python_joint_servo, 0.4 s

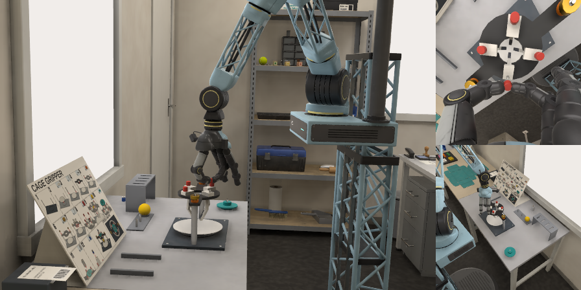R joints -58 39 -33 129 52 25 120, 488 247 195, 1 0 -100, -73 -68 -1, 9, tips 0 -18 157, 30 95 176, 0 14 160, -30 95 176. Torso joints 651. Base. Camera 515 1873 574, -3 -99 -15, -100 2 3
arm.servo_j([-1.018, 0.683, -0.570, 2.250, 0.900, 0.435, 2.103])
arm.gripper.move(0.009)
arm.move_thumb(0.000, -0.018, 0.157)
arm.move_index(0.030, 0.095, 0.176)
arm.move_middle(0.000, 0.014, 0.160)
arm.move_ring(-0.030, 0.095, 0.176)
torso.move(0.651)
base.move(0.000, 0.000, 0.000)

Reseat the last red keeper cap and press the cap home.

arm.servo_j([-0.971, 0.724, -0.511, 2.245, 0.965, 0.392, 2.043])
arm.gripper.move(0.000)
arm.move_thumb(0.000, -0.004, 0.149)
arm.move_index(0.030, 0.096, 0.176)
arm.move_middle(0.000, -0.012, 0.143)
